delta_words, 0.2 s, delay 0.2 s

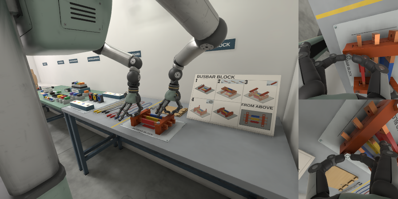R 107 323 746, -14 99 -1, -97 -14 -18, 11, tips 0 -17 129, 23 83 143, 0 12 130, -23 81 144. L -121 323 742, -12 99 -8, 79 14 59, 12, tips 0 17 129, 23 -93 136, 0 -12 130, -23 -95 136. Base. Camera 387, -2 29 96, 100 7 0

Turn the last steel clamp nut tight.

R right 2 down 2 near 1 cw 52 close 11t500509495i500494502m500486492r500496501 L down 1 away 1 cw 50 close 12t500497499i500499500m500506498r500499499 B500500500
